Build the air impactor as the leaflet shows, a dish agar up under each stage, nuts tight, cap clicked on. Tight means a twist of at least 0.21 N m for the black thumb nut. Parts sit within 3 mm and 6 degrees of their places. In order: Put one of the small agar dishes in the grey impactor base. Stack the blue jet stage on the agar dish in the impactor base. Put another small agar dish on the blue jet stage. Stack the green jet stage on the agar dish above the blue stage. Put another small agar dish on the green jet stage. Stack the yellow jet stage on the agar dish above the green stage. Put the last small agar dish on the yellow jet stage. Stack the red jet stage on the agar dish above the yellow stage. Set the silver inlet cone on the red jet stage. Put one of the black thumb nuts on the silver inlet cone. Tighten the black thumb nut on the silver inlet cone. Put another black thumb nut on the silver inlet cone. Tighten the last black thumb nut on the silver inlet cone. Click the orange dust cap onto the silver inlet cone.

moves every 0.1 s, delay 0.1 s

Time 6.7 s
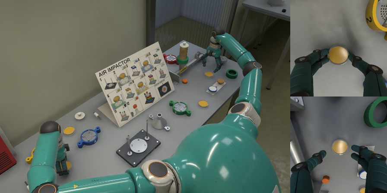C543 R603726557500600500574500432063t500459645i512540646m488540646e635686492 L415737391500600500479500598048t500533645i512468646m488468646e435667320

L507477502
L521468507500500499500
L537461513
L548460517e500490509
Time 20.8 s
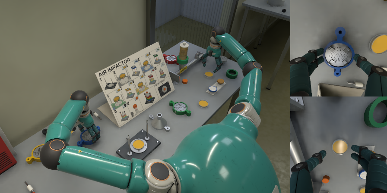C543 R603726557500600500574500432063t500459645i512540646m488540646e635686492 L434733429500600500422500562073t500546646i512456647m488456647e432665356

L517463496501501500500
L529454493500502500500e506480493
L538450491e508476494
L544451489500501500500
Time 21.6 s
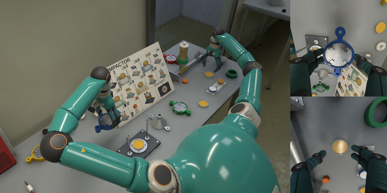C543 R603726557500600500574500432063t500459645i512540646m488540646e635686492 L464697422499600501424499565073t500546646i512456647m488456647e437650353

L560490486500502500500e512481511
L557497487500502500500
L544500489499502499500
L529500493
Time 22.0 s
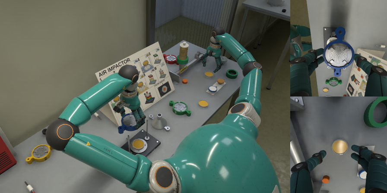C543 R603726557500600500574500432063t500459645i512540646m488540646e635686492 L489693416499600500426499567073t500546646i512456647m488456647e442642358

L514500497
hold
hold
hold
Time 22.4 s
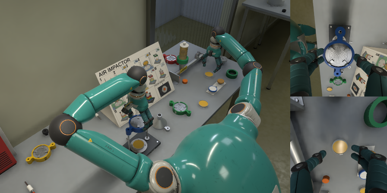C543 R603726557500600500574500432063t500459645i512540646m488540646e635686492 L494693415500600500427500568073t500546646i512456647m488456647e444640361

hold
L499507501
L499514501
L499517500
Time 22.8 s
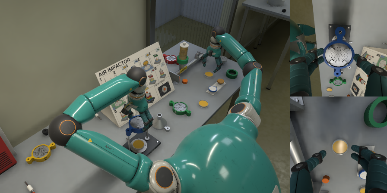C543 R603726557500600500574500432063t500459645i512540646m488540646e635686492 L494696415500600500427500568073t500546646i512456647m488456647e444641361

L499519500
L500529500
L500540500e495510505
L499546500
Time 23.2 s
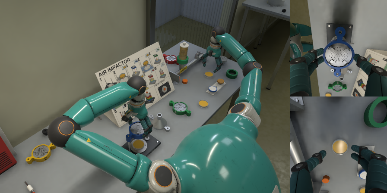C543 R603726557500600500574500432063t500459645i512540646m488540646e635686492 L494707415500600500427500568073t500546646i512456647m488456647e442645362

L499546500
L500539500
L500529500
L499519500
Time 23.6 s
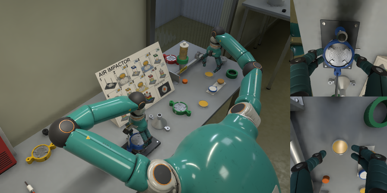C543 R603726557500600500574500432063t500459645i512540646m488540646e635686492 L494725415500600500427500568073t500546646i512456647m488456647e439651367

L499513500
hold
L500502500
L500502500500500500500
hold
R500501500
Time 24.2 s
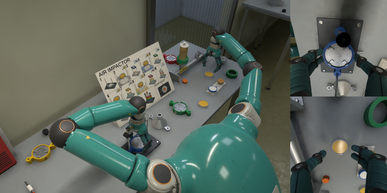C543 R603726557500600500574500432063t500459645i512540646m488540646e635686492 L494729415500600500427500568073t500546646i512456647m488456647e438654368

R500506498
R499511496
R499516496
R500518497
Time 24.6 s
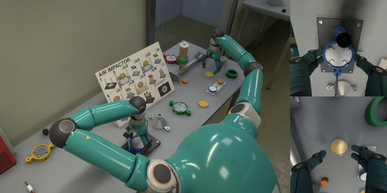C543 R603730556500600500574500432063t500459645i512540646m488540646e636687492 L494729415500600500427500568073t500546646i512456647m488456647e438654368

R500517498
R500513500t500504500i500496500m500496500
R500508500t500505500i500495500m500495500
R500504500t500505500i500495500m500495500
